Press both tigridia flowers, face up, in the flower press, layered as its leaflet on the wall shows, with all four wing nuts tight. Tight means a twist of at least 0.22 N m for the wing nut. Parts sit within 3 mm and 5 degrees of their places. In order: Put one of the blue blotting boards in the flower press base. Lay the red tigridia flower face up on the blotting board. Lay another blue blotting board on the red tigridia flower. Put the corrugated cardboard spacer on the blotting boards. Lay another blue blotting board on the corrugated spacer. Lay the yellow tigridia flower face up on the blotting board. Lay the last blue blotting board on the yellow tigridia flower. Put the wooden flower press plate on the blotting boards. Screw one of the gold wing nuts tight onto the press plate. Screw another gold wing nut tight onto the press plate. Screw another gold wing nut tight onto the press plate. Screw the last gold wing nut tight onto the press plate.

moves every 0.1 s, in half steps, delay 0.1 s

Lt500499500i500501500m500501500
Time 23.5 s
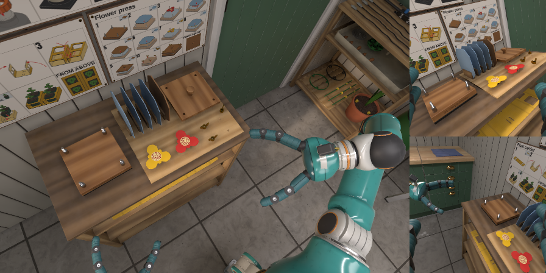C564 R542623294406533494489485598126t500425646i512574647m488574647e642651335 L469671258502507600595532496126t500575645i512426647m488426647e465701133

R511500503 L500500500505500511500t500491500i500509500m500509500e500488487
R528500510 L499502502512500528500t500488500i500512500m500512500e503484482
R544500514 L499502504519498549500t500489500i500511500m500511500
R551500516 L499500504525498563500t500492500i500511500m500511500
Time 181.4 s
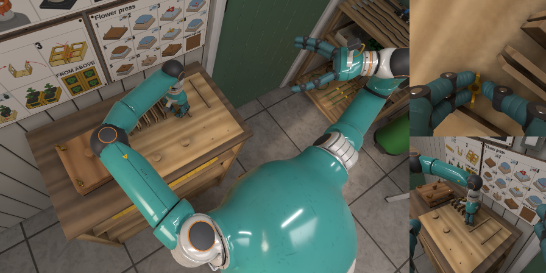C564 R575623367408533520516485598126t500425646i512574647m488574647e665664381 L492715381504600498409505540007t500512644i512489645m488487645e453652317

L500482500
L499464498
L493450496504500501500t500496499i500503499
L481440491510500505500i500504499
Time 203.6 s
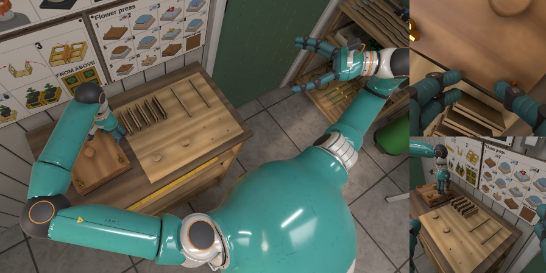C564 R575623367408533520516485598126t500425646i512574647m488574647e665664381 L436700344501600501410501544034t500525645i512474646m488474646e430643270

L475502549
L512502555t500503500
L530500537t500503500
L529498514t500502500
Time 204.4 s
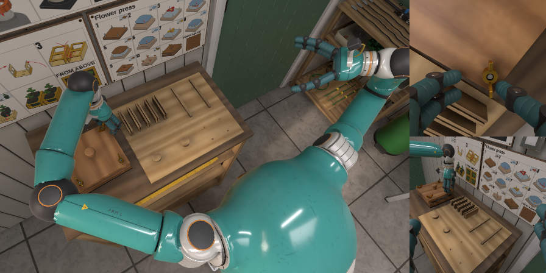C564 R575623367408533520516485598126t500425646i512574647m488574647e665664381 L431701353504600499410503543037t500529645i512474646m488474646e432644279

L484500496499500498500
hold
hold
hold
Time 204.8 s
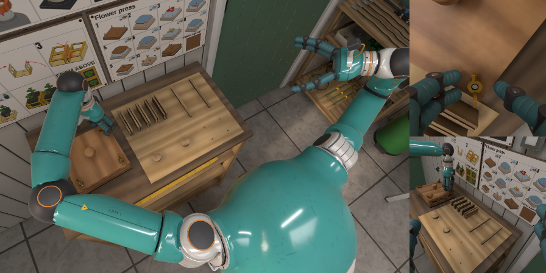C564 R575623367408533520516485598126t500425646i512574647m488574647e665664381 L428701352505600499410505543036t500527645i512474646m488474646e432644279

Lt500495500i500505500m500504500
hold
Lt500495500m500504500
Lt500495500i500505500m500504500
Lt500495500i500505500m500504500
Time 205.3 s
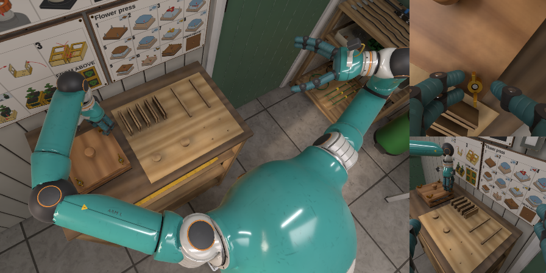C564 R575623367408533520516485598126t500425646i512574647m488574647e665664381 L428701352505600499410505543027t500522645i512478646m488478646e432644279

Lt500495500m500504500
L500498500t500495500i500505500m500504500
Lt500495500i500505500m500504500
Lt500495500i500505500m500504500
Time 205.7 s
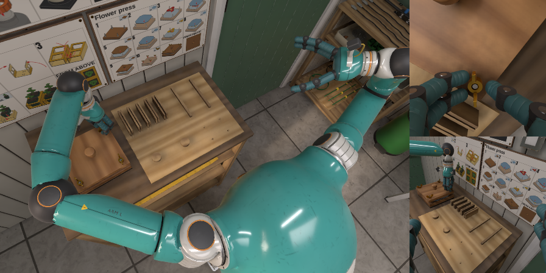C564 R575623367408533520516485598126t500425646i512574647m488574647e665664381 L428700352505600499410505543015t500516645i512484646m488483646e432644279

Lt500495500i500505500m500504500
Lt500495500i500505500m500504500
Lt500501500i500500499m500504501
Li500500499m500501500
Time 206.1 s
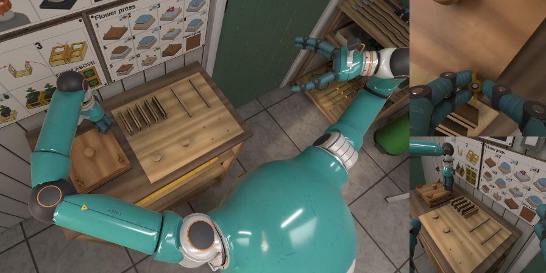C564 R575623367408533520516485598126t500425646i512574647m488574647e665664381 L428700352505600499410505543009t500513646i512487647m488487647e432644279

Lt500494497i500505498m500502499
L500502500t500489496i500508498m500505498
Lm500504498
Lt500490496i500508497m500506497
L502500499t500490496i500509497m500506497
L502500499498502501500t500488495i500510496m500506498
L502502499498506501500t500487494i500511496
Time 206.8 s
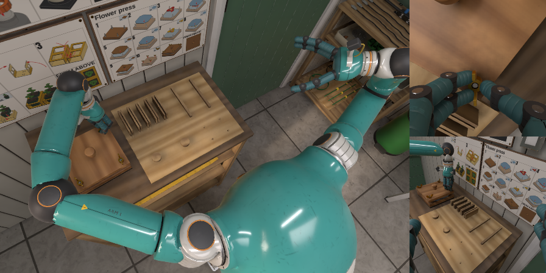C564 R575623367408533520516485598126t500425646i512574647m488574647e665664381 L428700352504600499410505543005t500511645i512488647m488489645e432644279

L502502499500510500500
L502502499500514500500m500505498
L502502499500518500500
L502502499500522500500
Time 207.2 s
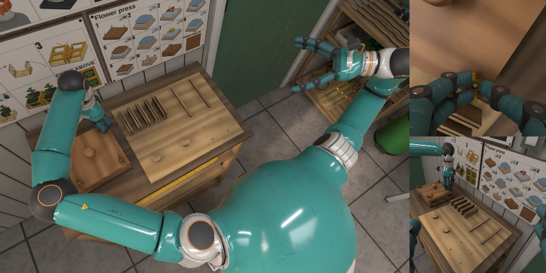C564 R575623367408533520516485598126t500425646i512574647m488574647e665664381 L428700352504600499415504552004t500511645i512488647m488490645e432644279

L502502499500534500500
L502502499498552501500
L502502501498570501500
L502502501498588501500
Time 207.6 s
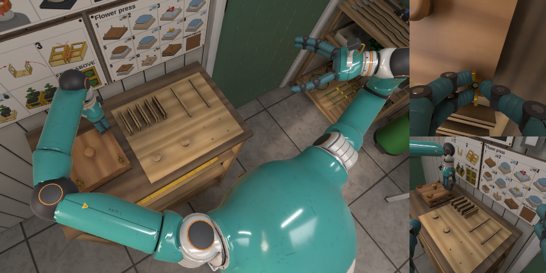C564 R575623367408533520516485598126t500425646i512574647m488574647e665664381 L429700353503600497440504580004t500511645i512488647m488490645e432645280

L504502501500598500500
L504502499500600500500t500489495i500513494e501500502
L502504499498594501500i500511495m500505498
L502504499498584501500
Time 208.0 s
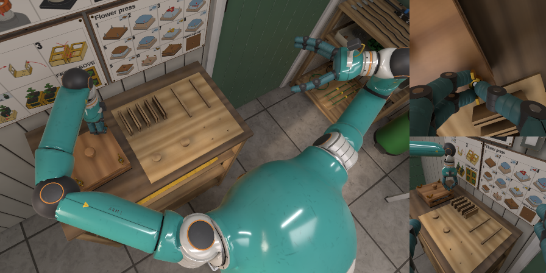C564 R575623367408533520516485598126t500425646i512574647m488574647e665664381 L429700353501600496508504600000t500505643i512487647m488491645e432645281

L502504499500574500500
L502504499501564502500
L500504500499558502500i500515494m500502499
L500504500498556501500
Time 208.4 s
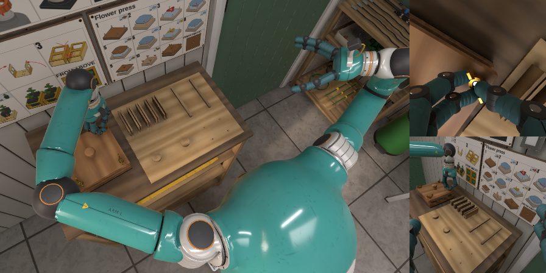C564 R575623367408533520516485598126t500425646i512574647m488574647e665664381 L430700352498600496555504584000t500505642i512484648m488493644e432646281

L500504500500548500500
L501506502500534500500
L499506502498524501500
L499506502498522501500e502494499
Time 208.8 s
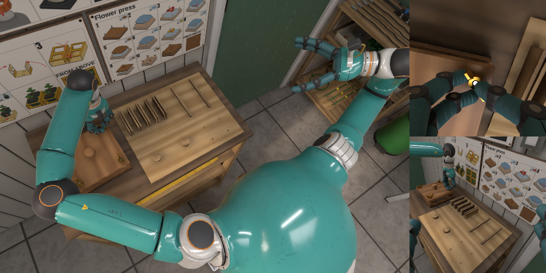C564 R575623367408533520516485598126t500425646i512574647m488574647e665664381 L430699352497600496574504567000t500505643i512483648m488494644e432646280

L499506502500522500500
L499506502500522500500
L501506502501522502500
L501506502501522502500
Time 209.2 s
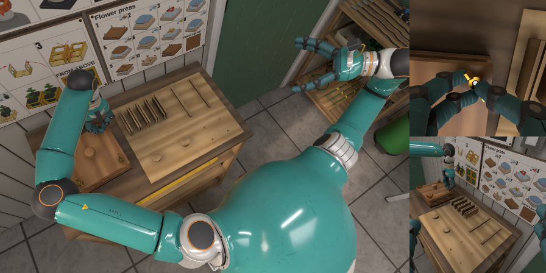C564 R575623367408533520516485598126t500425646i512574647m488574647e665664381 L430700352497600497583504556000t500505642i512482648m488494644e432645280

L498500501499496498500
hold
L501502502
L501502502
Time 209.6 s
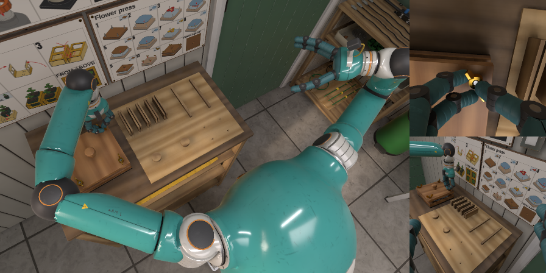C564 R575623367408533520516485598126t500425646i512574647m488574647e665664381 L430699352498600497582504558000t500505643i512483648m488494644e432646280

hold
L501502502501500502500t500496499i500512496
L499502502500486500500t500499500i500504499
L499504502499472498500t500501500i500499500m500499500
L499504502499464498500t500503500i500497500m500497500
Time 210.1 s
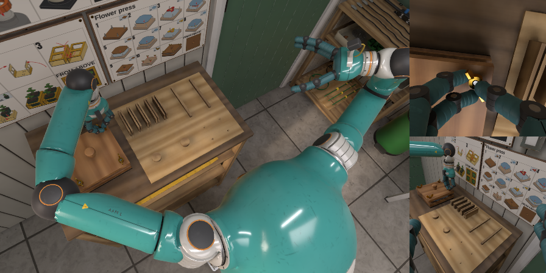C564 R575623367408533520516485598126t500425646i512574647m488574647e665664381 L430699352499600496575503566000t500505643i512483648m488494644e432646280

L497502503499464498500t500505500i500496500m500496500
L499494502499470498500t500508501i500495499m500495500
L499478502500482500500t500520503i500490499m500483502
L500454500502492501500t500526502i500484498m500473502
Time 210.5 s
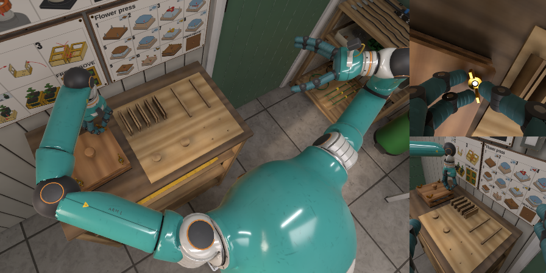C564 R575623367408533520516485598126t500425646i512574647m488574647e665664381 L430697353501600496559503581015t500514643i512477648m488486644e432645281

L505434496507498504500t500529502i500478499m500471502
L514414490516502512500t500528501i500475499m500471501
L523402480524502518500t500525500i500474499m500472500
L536400473529502519500t500523500i500479500m500477500e499458435
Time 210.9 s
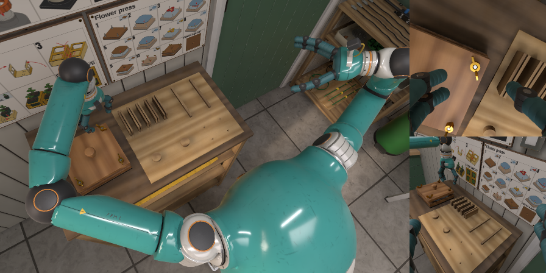C564 R575623367408533520516485598126t500425646i512574647m488574647e665664381 L432680351492599507559498581081t500549646i512450647m488451647e432638274

L543404468529504519500t500516500m500486500e502462439
L545414468525504515500e505470446
L541428471521502513500
L531448478513502509500
